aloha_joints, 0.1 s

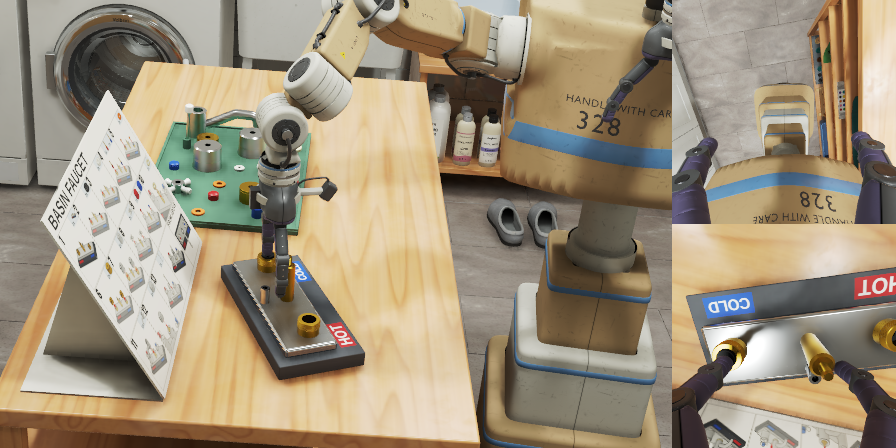R joints -53 140 18 65 -56 43 90, 435 -542 939, 0 0 -100, 94 34 0, 99, tips 0 -59 146, 0 57 146. L joints 165 -12 -119 81 -41 77 -69, 284 -8 1186, 0 0 -100, 0 -100 0, 126, tips 0 75 146, 0 -74 147. Torso joints 468. Base. Camera 1847 -322 1810, -87 -8 -48, -13 99 8
[2.882, -0.214, -2.083, 1.418, -0.720, 1.341, -1.212, 1.00, 0.000, 0.075, 0.146, 0.000, -0.074, 0.147, -0.924, 2.436, 0.316, 1.129, -0.982, 0.746, 1.578, 0.79, 0.000, -0.059, 0.146, 0.000, 0.057, 0.146, 0.468, 0.000, 0.000, 0.000]

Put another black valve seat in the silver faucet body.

[2.882, -0.215, -2.084, 1.417, -0.719, 1.342, -1.212, 1.00, 0.000, 0.075, 0.146, 0.000, -0.074, 0.147, -0.936, 2.431, 0.322, 1.132, -0.973, 0.735, 1.583, 0.79, 0.000, -0.058, 0.146, 0.000, 0.058, 0.146, 0.468, 0.000, 0.000, 0.000]
